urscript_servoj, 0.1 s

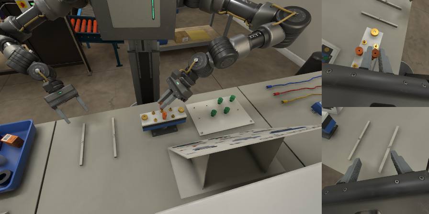R joints 29 66 -49 127 -35 -22 -106, 470 -251 914, 53 55 -65, 71 -71 -1, 72. L joints 82 50 -102 128 -30 -17 -95, 454 107 961, 26 -68 -68, -93 -36 1, 16. Torso joints 763. Camera 867 91 1429, -64 2 -76, 2 100 0
servoj([0.5099, 1.1433, -0.8503, 2.2211, -0.6119, -0.3908, -1.8568]) # right
rq_move(88) # right
servoj([1.4310, 0.8649, -1.7812, 2.2402, -0.5222, -0.2889, -1.6617]) # left
rq_move(217) # left
set_torso([0.763])

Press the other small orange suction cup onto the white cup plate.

servoj([0.5085, 1.1444, -0.8499, 2.2195, -0.6097, -0.3877, -1.8586]) # right
servoj([1.4193, 0.8608, -1.7821, 2.2336, -0.5137, -0.2948, -1.6731]) # left
rq_move(254) # left
